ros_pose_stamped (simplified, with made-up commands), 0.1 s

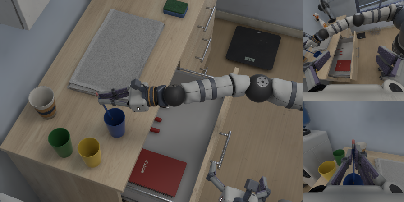R 780 1 418, 95 26 -19, 27 -96 1, 6. L 317 156 521, 18 -86 -48, -97 -6 -25, 120. Camera 333 642 1570, 22 -50 -84, -94 -35 -3
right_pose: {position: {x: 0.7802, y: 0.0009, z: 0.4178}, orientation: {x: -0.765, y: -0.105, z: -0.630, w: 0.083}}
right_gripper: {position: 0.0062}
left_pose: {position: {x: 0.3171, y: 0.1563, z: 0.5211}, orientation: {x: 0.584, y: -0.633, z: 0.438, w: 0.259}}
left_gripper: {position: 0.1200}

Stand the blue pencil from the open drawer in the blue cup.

right_pose: {position: {x: 0.7822, y: 0.0015, z: 0.3748}, orientation: {x: -0.771, y: -0.103, z: -0.623, w: 0.086}}
right_gripper: {position: 0.0000}
left_pose: {position: {x: 0.3170, y: 0.1562, z: 0.5210}, orientation: {x: 0.584, y: -0.633, z: 0.438, w: 0.259}}
